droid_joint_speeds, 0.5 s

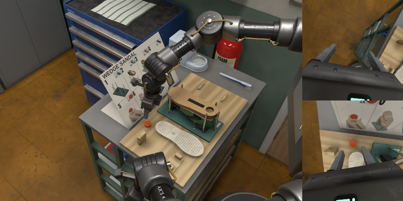R joints 87 5 -122 59 -57 7 -29, 646 -127 124, 13 0 -99, -2 -100 0, 52. L joints 87 41 -109 103 -56 -26 -39, 580 271 167, 39 -4 -92, -11 -99 0, 98. Torso joints 878. Base. Camera 390 642 1096, 20 -64 -74, -96 -30 0

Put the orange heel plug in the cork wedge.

[-0.05, -0.02, -0.02, -0.07, 0.04, 0.00, -0.03, 0.53, 0.00, 0.00, 0.00, -0.01, 0.00, 0.00, 0.00, 0.11, 0.000, 0.000, 0.000, 0.000]
